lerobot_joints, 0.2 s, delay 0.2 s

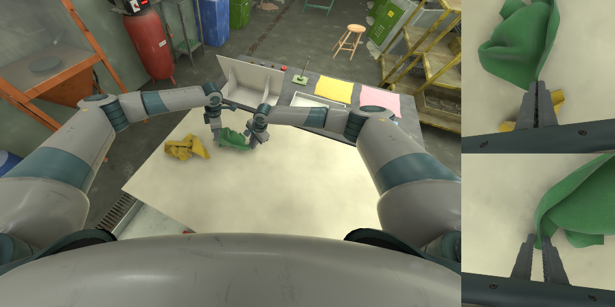R joints 68 27 -98 86 68 -67 -58, 629 -125 836, 8 5 -100, 84 53 9, 15. L joints 72 22 -90 89 73 -84 -10, 616 71 927, 0 0 -100, -98 -21 0, 3. Torso joints 847. Base. Head 0 58. Camera 125 0 1558, 53 0 -85, 0 -100 0
{"right_j1.pos": 68.4, "right_j2.pos": 27.4, "right_j3.pos": -97.9, "right_j4.pos": 86.4, "right_j5.pos": 68.0, "right_j6.pos": -66.7, "right_j7.pos": -58.0, "right_grip.pos": 12, "left_j1.pos": 71.8, "left_j2.pos": 21.9, "left_j3.pos": -89.5, "left_j4.pos": 89.3, "left_j5.pos": 72.8, "left_j6.pos": -83.6, "left_j7.pos": -9.6, "left_grip.pos": 2, "t1.pos": 847.2, "forward.pos": 0.0, "left.pos": 0.0, "turn_left.pos": 0.0, "pan.pos": -0.1, "tilt.pos": 57.9}

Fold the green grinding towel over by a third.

{"right_j1.pos": 68.3, "right_j2.pos": 26.8, "right_j3.pos": -97.9, "right_j4.pos": 85.2, "right_j5.pos": 68.6, "right_j6.pos": -67.0, "right_j7.pos": -58.3, "right_grip.pos": 2, "left_j1.pos": 71.8, "left_j2.pos": 21.8, "left_j3.pos": -89.5, "left_j4.pos": 89.2, "left_j5.pos": 72.9, "left_j6.pos": -83.7, "left_j7.pos": -9.8, "left_grip.pos": 0, "t1.pos": 846.9, "forward.pos": 0.0, "left.pos": 0.0, "turn_left.pos": 0.0, "pan.pos": -0.1, "tilt.pos": 57.9}
